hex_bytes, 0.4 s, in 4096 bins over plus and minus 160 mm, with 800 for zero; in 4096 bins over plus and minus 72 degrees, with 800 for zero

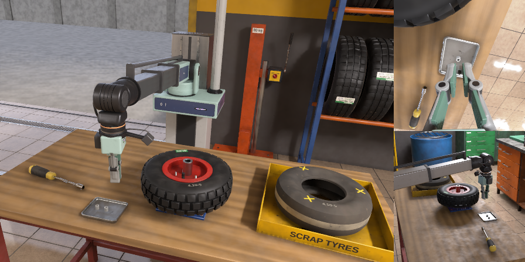R -202 458 732, 0 100 0, 4 0 -100, 9. Base. Camera 586, 2 39 92, 100 -5 0

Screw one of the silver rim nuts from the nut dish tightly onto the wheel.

CB96EA65A7FA7FE5CAFF3800800800
